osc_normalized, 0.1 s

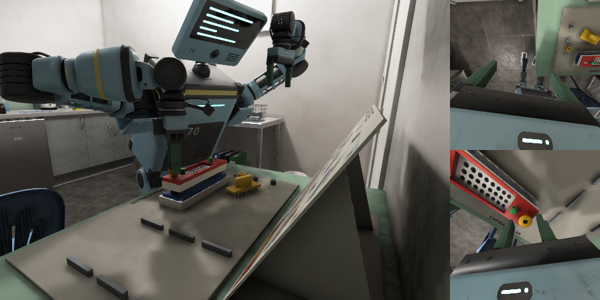R 416 -322 112, 0 -1 -100, 91 -41 0, 46. L 370 177 322, 0 0 -100, 0 -100 0, 110. Base. Camera 898 -627 282, -69 68 -23, 70 71 2

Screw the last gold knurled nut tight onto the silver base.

[-0.002, 0.036, 0.046, 0.000, 0.001, 0.147, 0.17, 0.000, 0.000, 0.000, 0.000, 0.000, 0.000, -1.00, 0.000, 0.000, 0.000]
